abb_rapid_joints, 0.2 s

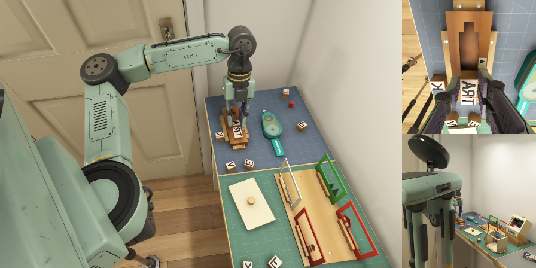R joints -71 98 81 106 -114 -97 85, 646 101 56, -16 -17 -97, 84 -55 -4, 25. Torso joints 577. Camera 281 -219 635, 34 49 -80, 77 -64 -6
MoveAbsJ [-70.8,98.3,81.4,105.9,-113.5,-97.3,85.3], vmax, fine, tool0;
g_MoveTo 25.1;
Set_torso [576.8];

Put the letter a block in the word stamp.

MoveAbsJ [-72.5,96.9,80.8,107.5,-112.7,-95.6,85.8], vmax, fine, tool0;
g_MoveTo 16.3;
